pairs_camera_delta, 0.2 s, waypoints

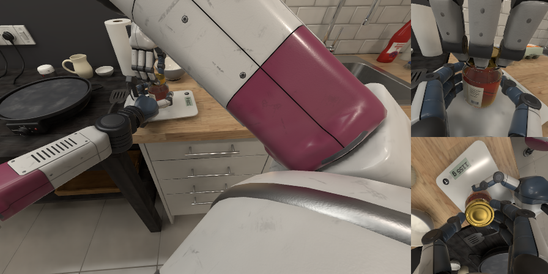R -159 -196 537, 0 71 70, -33 66 -67, 52, tips 0 -35 145, 23 27 146, 0 35 147, -23 27 147. L -164 -148 576, 20 -59 78, 98 14 -14, 64, tips 0 45 145, 23 -35 147, 0 -37 147, -23 -36 147. Camera 363, 0 -71 -70

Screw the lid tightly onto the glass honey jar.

R: position x=+0 y=+2 z=+2 rotation rx=+0.0 ry=+18.2 rz=+18.1 grip=-15 thumb thumb_x=+0 thumb_y=+23 thumb_z=-6 index index_x=+0 index_y=-9 index_z=-2 middle middle_x=+0 middle_y=-20 middle_z=-4 ring ring_x=+0 ring_y=-8 ring_z=-2 | L: position x=+0 y=+0 z=+1 rotation rx=+0.0 ry=+0.0 rz=-0.2 grip=-15 thumb thumb_x=+0 thumb_y=-25 thumb_z=-4 index index_x=+0 index_y=+14 index_z=-2 middle middle_x=+0 middle_y=+15 middle_z=-2 ring ring_x=+0 ring_y=+15 ring_z=-2
